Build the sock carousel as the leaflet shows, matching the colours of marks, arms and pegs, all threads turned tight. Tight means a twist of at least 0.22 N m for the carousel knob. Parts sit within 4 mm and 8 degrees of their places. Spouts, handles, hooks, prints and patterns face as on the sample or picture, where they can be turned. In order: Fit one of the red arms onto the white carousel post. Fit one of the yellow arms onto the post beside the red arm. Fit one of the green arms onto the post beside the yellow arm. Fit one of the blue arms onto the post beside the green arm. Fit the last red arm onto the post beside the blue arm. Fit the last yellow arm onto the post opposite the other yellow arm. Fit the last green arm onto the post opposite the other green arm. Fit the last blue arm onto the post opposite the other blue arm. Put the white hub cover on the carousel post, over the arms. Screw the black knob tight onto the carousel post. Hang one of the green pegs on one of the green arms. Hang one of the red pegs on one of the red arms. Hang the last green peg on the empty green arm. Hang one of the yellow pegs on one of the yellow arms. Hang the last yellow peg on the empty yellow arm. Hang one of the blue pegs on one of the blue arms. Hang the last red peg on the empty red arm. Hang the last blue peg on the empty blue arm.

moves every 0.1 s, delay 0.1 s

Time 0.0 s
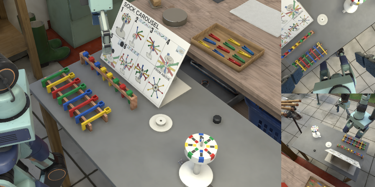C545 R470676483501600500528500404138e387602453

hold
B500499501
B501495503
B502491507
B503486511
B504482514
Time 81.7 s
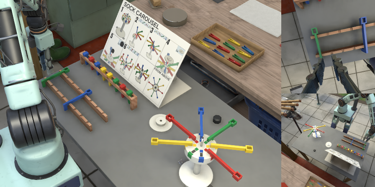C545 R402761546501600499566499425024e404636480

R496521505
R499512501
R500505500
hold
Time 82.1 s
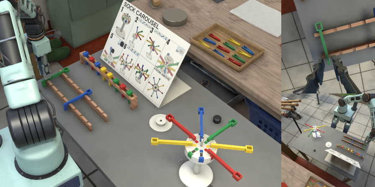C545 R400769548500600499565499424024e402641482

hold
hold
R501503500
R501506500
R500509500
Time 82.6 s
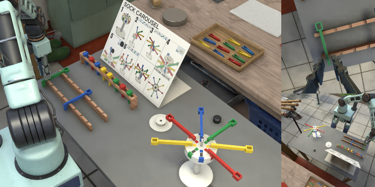C545 R400770548500600500565500424024e402641483

R500510500
R501509500
R501506500
R500503500
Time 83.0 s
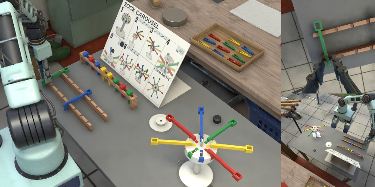C545 R400774548500600500565500424024e402643484

hold
hold
R500501500500501500476
hold
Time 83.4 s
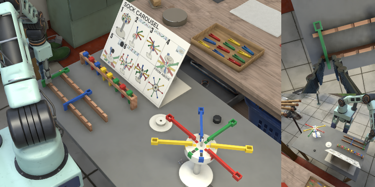C545 R400774548500600500564500423023e402643484

R500501500500500500500
R500500500
hold
hold
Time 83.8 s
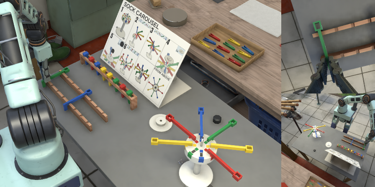C545 R400774548500600500564500423007e402643484

hold
hold
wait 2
R500493500
R501485499
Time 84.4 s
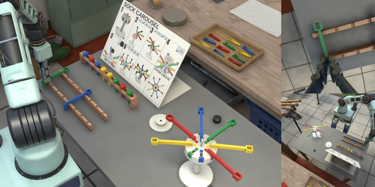C545 R400774548500600500564500423007e402643484

R504473497500501500500
R508463494500503500500
R516461486500507500500
R525463478500512500500
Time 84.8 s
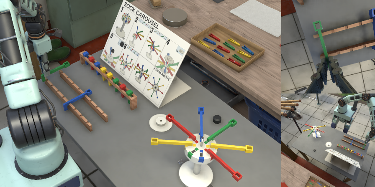C545 R403761546500600501562501421007e405632477

R532470471499518500500
R535477468499523500500
R538483467499527499500
R540487466499530499500
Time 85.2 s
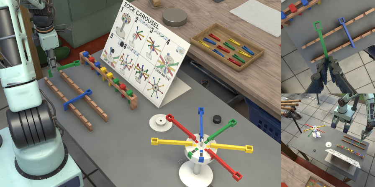C545 R417749533500600501535501406007e411620465

R539491466499529500500
R540492466499530500500
R540492466499530499500
R539493466499529499500e507489483
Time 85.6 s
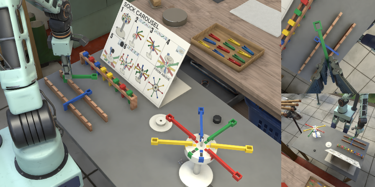C545 R435744518499600501490501400007e416613456

R540493465499529499500e508490483
R539493465499529499500e510491484
R539493466499529500500e510492485
R540493466499529500500e510493487
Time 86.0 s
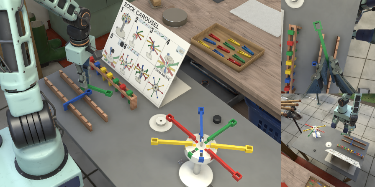C545 R453741502500600500448500415007e421609448

R540493466499529499500
R540493465499530499500
R540493466499529499500
R541492466499530499500
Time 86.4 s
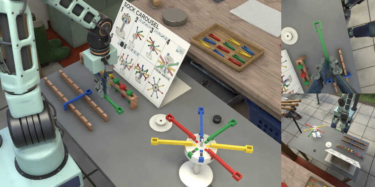C545 R470738487499600500416500446007e426607443

R540492465500530499500
R539493466500529499500
R540493466499529499500
R540493467499529500500
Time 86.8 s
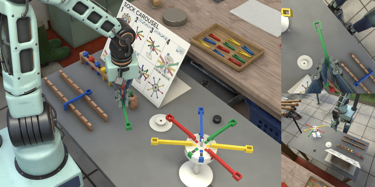C545 R489734472500600501401500489007e431606442

R540493466499530500500e512506516
R541493465499530499500e514508519
R540493466499529499500e518510519
R540493466499528499500
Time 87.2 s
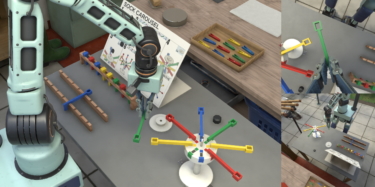C545 R507731457500600500406499535007e438609449

R541493466500527499500
R540493467500525499500
R540493466499521500500
R539494466499515500500
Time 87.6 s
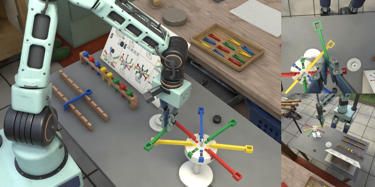C545 R524728442500600500427500569007e452615455

R532500472500508499500
R524505479500504499500
R514510489
R505512496
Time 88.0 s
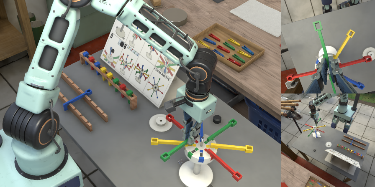C545 R537729431499600500436499577007e464620456

R500507499
hold
R500500501
hold
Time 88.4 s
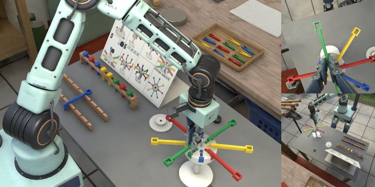C545 R538731430500600500436500577007e464621456

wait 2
R500501499
R499503499
R499505499
R499507499
